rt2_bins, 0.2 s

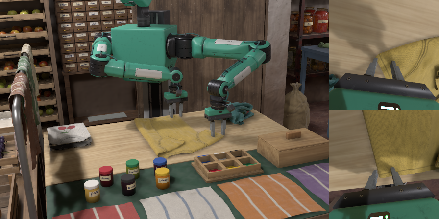R 280 266 799, 0 -1 -100, 66 -75 0, 40. L 455 529 798, 0 0 -100, 66 -75 0, 40. Base. Camera 2028 930 1462, -87 -36 -32, -37 93 -4

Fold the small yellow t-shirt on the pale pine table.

0 128 128 126 128 128 128 162 128 128 127 128 128 128 163 128 128 128
